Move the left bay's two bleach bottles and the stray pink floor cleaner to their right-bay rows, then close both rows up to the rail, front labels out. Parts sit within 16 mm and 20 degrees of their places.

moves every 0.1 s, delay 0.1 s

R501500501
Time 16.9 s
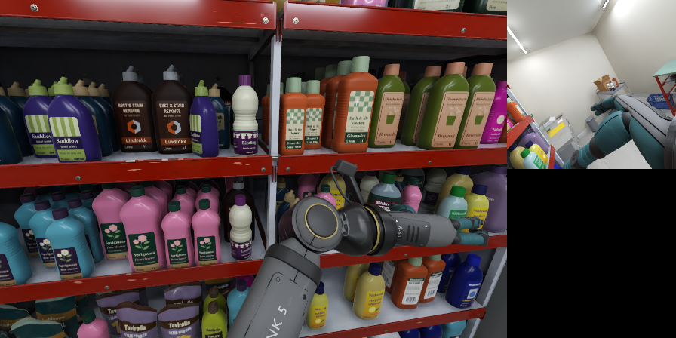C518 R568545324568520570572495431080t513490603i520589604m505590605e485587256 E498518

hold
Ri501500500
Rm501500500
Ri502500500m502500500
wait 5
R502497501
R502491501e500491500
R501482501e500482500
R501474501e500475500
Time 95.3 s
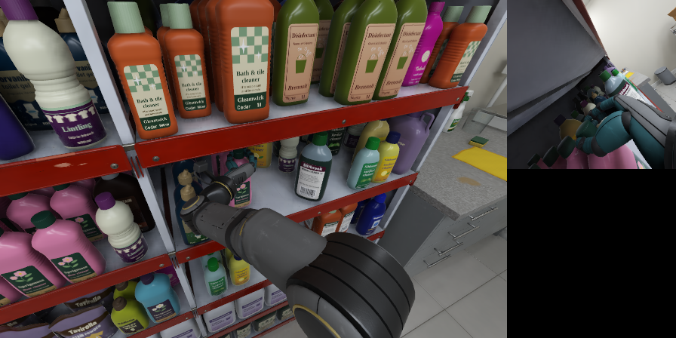C537 R490583375482497598598501518025t513519605i520557605m506557605e520555272 E491537

R502501500
hold
hold
hold
R501501501t501509498i499496499m499496499
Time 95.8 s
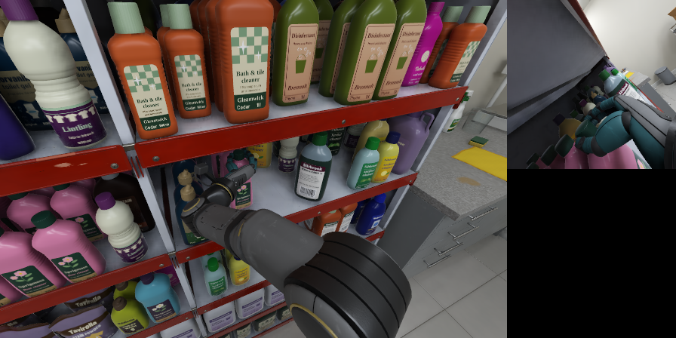C537 R490584375482496598598501518027t513518605i520557605m506557606e520555272 E491537

Rt499500500i499500500m500499500
Rt500499500i500501500m500501500
Rt500499500i500502500m500502500
Rt500499500i500502500m500503500
Rt500498500i500503500m500503500
Rt499492500i500508500m500508500
Ri500509500m500508500
Rt499495500
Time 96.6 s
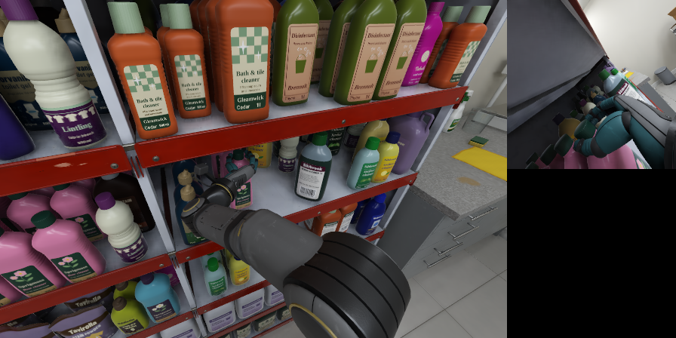C537 R490584375482497598598501518038t513513605i520563606m506564606e520555272 E491537

Rt500499500i500503500
hold
hold
R502499498
R502498493
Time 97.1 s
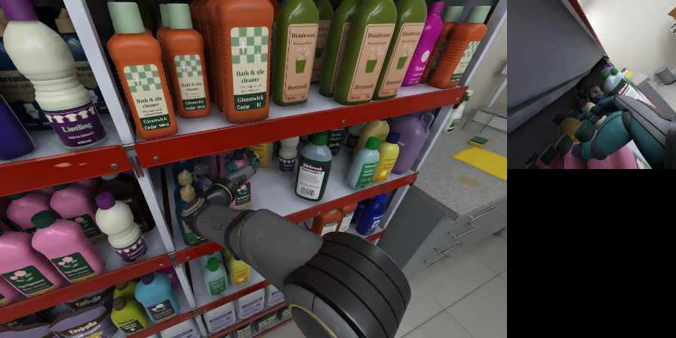C537 R490584375482497598598501518045t513510605i520568606m506568606e521555272 E491537

R504496484
R508492474500500499500
R513486465
R518480458499500499500
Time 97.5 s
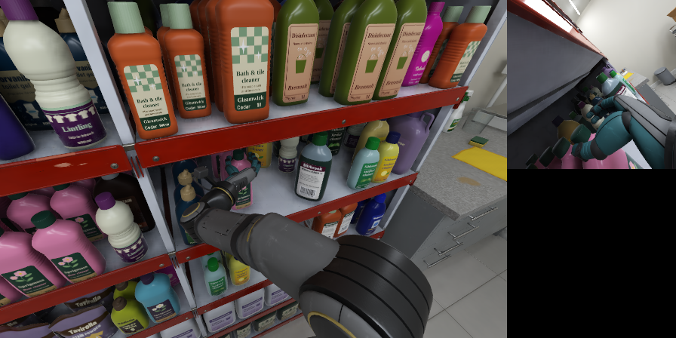C537 R492582368482497598598500519045t513510605i520568606m506568606e529553269 E491537

R520478457498500499500
R521478461498501499500
R517482471498501500500e539506493
R513486481499501500500
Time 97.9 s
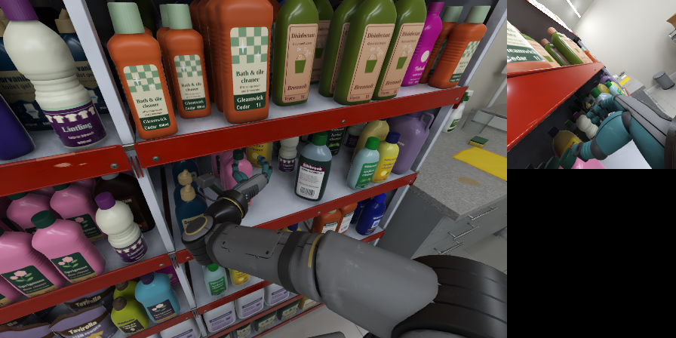C537 R498575352481499598598500519045t513510605i520568606m506568606e547554264 E491537

R507492490
R504496496
R501499499
hold
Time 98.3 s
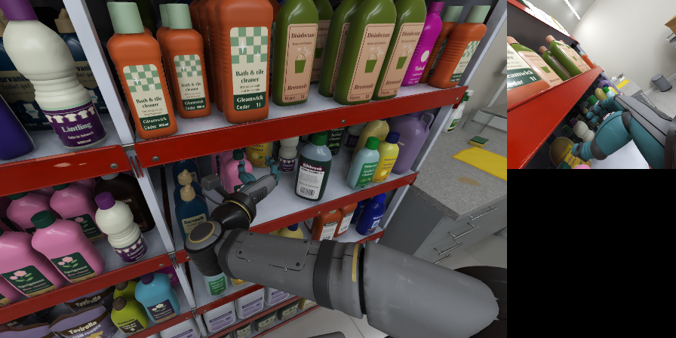C537 R501572348482500598598500518045t513510605i520568606m506568606e551555263 E491537

hold
B499501497
B496503489
B492507477
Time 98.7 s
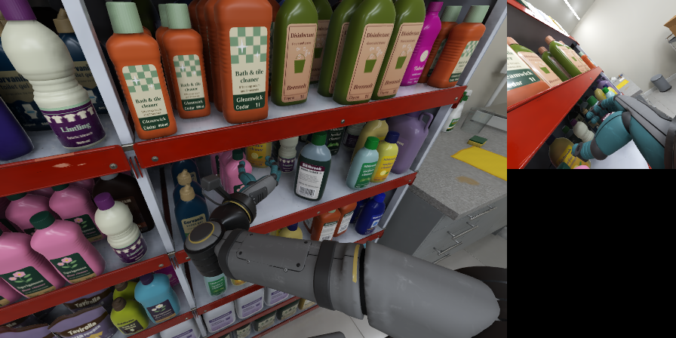C537 R501572348482500598598500518045t513510605i520568606m506568606e551555263 E491537

B488512464
B484516453
B481518444
B479521436
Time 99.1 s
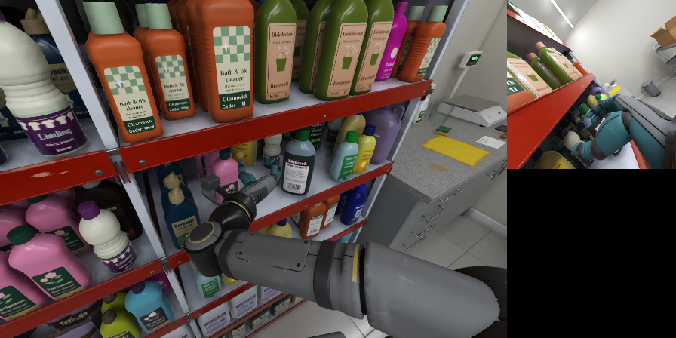C537 R501572348482500598598500518045t513510605i520568606m506568606e551555263 E491537

B478523430
B476525426
B475525423
B475525423
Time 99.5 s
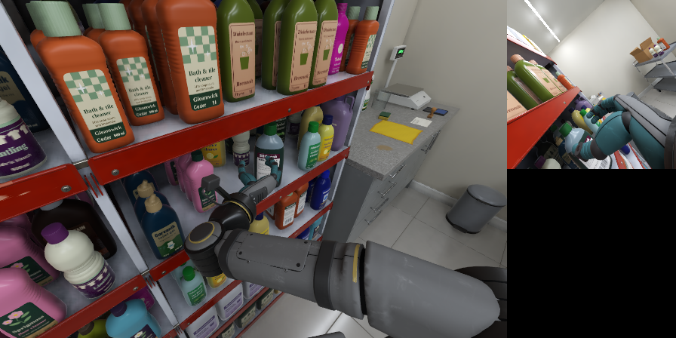C537 R501572348482500598598500518045t513510605i520568606m506568606e551555263 E491537

B476524426
B478523431
B480521438
B482518446
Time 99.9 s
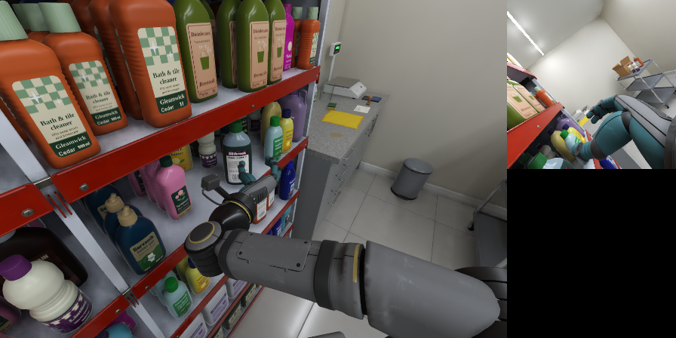C537 R501572348482499598598500518045t513510605i520568606m506568606e551555264 E491537

B485514456
B489510467
B493507479
hold
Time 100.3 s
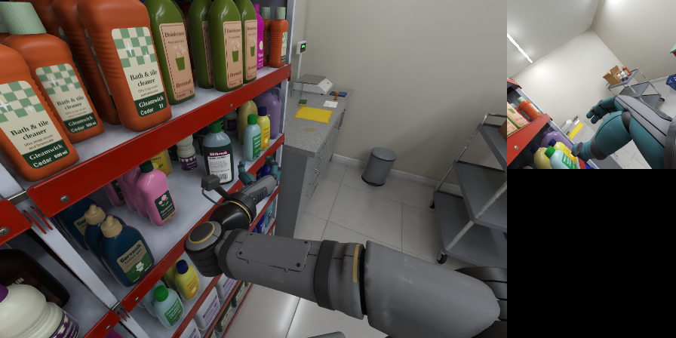C537 R501572348482500598598500518045t513510605i520568606m506568606e551555264 E491537

hold
hold
hold
hold
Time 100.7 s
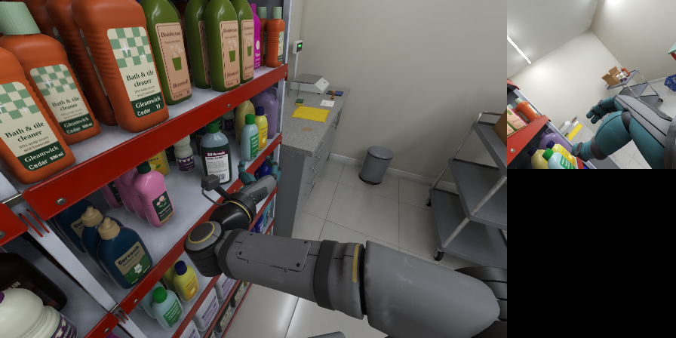C537 R501572348482500598598500518045t513510605i520568606m506568606e551555263 E491537

E502500
E519500
E548499
E580499
E600499
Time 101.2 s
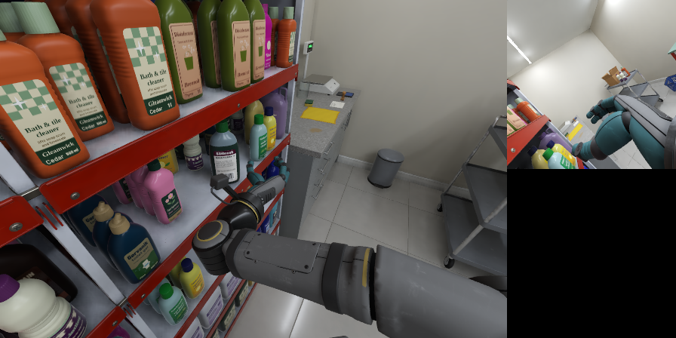C537 R514572347493500600600500507045t513510605i520568606m506568606e554555257 E497537

E600500
E579500
E547500
hold
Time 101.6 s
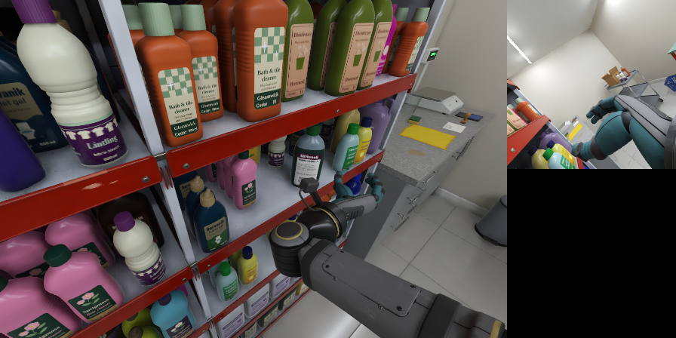C537 R559572332532500595595500468045t513510605i520568606m506568606e562555234 E520536

hold
hold
hold
hold
hold
